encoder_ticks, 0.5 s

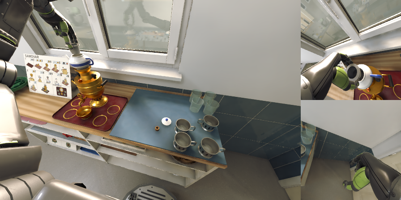R joints 124 93 -84 124 79 -104 52, 341 -441 303, -1 -1 -100, 88 -48 0, 38, tips 15 10 124, 15 84 125, 6 43 74, -10 40 66, -22 39 60. L joints 118 54 -80 52 67 -92 21, 552 534 400, -1 0 -100, -87 -50 0, 58, tips 15 -10 125, 24 -83 125, 6 -83 125, -10 -41 61, -21 -40 55. Torso joints 330. Base. Head 14 43. Camera 101 20 544, 71 18 -68, 25 -97 0
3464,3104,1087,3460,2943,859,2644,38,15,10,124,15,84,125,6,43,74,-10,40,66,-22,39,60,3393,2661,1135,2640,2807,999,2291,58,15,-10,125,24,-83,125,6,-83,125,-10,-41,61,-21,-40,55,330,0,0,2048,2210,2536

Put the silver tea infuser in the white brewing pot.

3464,3104,1087,3460,2943,859,2643,38,15,11,124,15,83,125,6,43,75,-10,40,66,-21,39,60,3348,2703,1140,2710,2808,1021,2333,43,15,-14,125,23,-82,125,6,-81,125,-10,-41,61,-21,-40,56,330,0,0,2048,2209,2536
